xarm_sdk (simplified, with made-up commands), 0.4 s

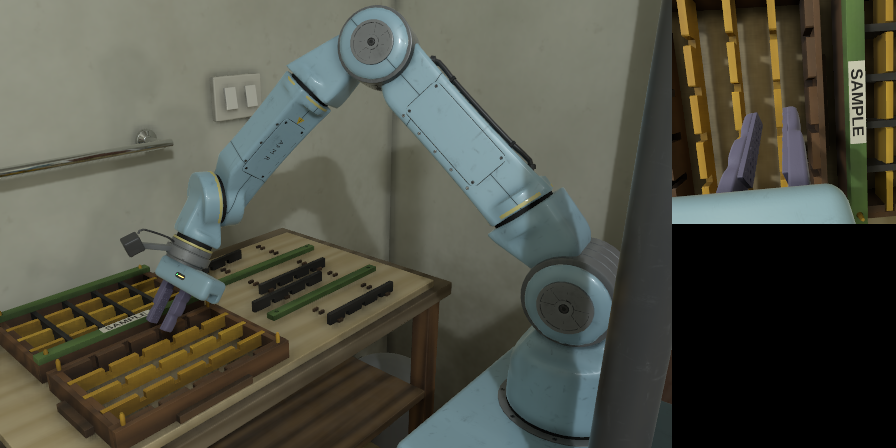R 547 316 88, 5 58 -81, 98 12 15, 21. Base. Camera -173 700 500, 64 -69 -33, -73 -68 -1
arm.set_servo_cartesian([547.0, 316.4, 87.9, 169.6, -34.2, 102.8])
arm.set_gripper_position(245)
base.move(0.0, 0.0, 0.0)

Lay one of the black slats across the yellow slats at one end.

arm.set_servo_cartesian([531.9, 270.9, 97.2, 155.5, -17.1, 126.3])
arm.set_gripper_position(247)
base.move(0.0, 0.2, 0.0)
